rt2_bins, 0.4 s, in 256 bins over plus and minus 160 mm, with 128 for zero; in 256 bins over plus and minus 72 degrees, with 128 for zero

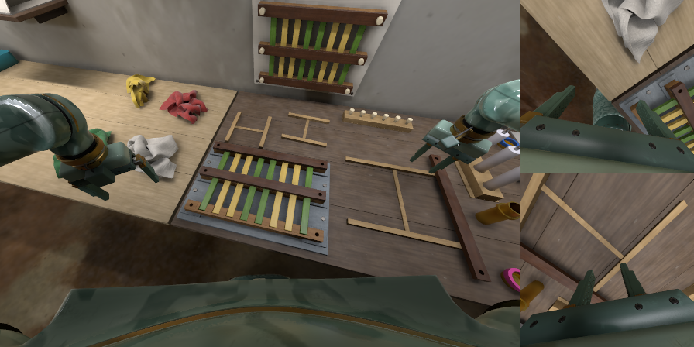R 444 -507 95, 1 1 -100, 77 64 1, 46. L 376 323 128, 0 0 -100, 39 -92 0, 110. Base. Camera 152 -2 518, 54 -2 -84, -3 -100 0

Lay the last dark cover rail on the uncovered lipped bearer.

0 108 58 126 128 129 176 148 128 128 128 128 128 128 0 128 128 128
